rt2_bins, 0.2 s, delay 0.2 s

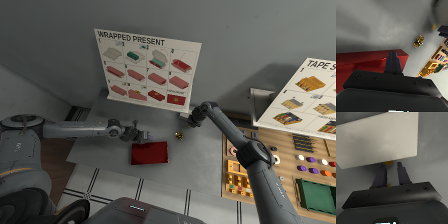R 495 -104 47, 0 0 -100, -15 -99 0, 31. L 321 160 88, 15 -47 -87, 26 -83 50, 0. Base. Camera 216 13 890, 37 9 -92, 24 -97 0

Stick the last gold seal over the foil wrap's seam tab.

0 131 130 120 128 128 128 145 128 128 128 128 128 128 255 128 128 128
